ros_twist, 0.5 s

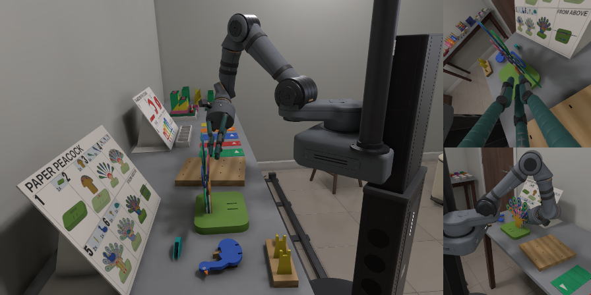R 369 279 147, -44 70 -56, 80 59 10, 14. Base. Camera -268 940 476, 64 -70 -32, -75 -66 -4

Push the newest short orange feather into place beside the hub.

twist: {linear: {x: -0.016, y: 0.030, z: 0.001}, angular: {x: -0.01, y: -0.01, z: 0.00}}
gripper: {position: 0.014}
cmd_vel: {linear: {x: 0.000, y: 0.000}, angular: {z: 0.000}}
